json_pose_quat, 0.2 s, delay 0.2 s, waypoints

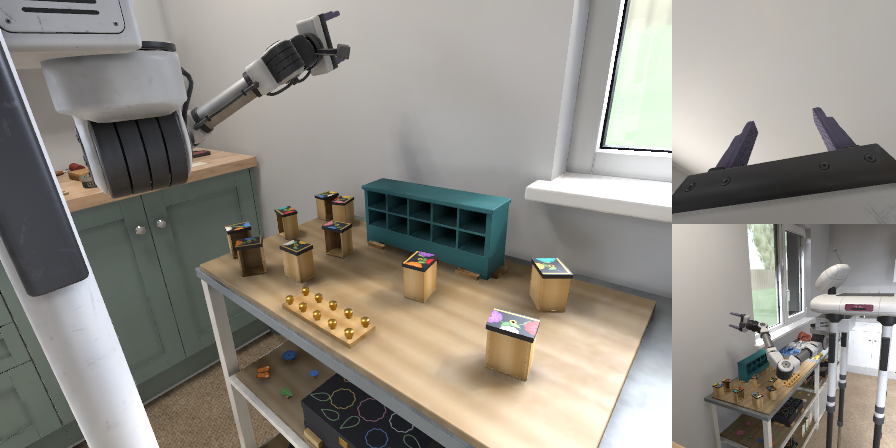R 794 204 517, 94 24 25, 26 -3 -96, 76. Base. Camera 99 -490 427, 63 69 -36, 71 -70 -8
{"arm": {"position": [0.794, 0.204, 0.517], "rotation": [0.600, -0.500, 0.355, -0.514], "gripper": 0.076}, "base": [0.000, 0.000, 0.000]}

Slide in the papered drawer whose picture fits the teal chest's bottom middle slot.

{"arm": {"position": [0.793, 0.275, 0.397], "rotation": [0.574, -0.683, 0.367, -0.264]}}
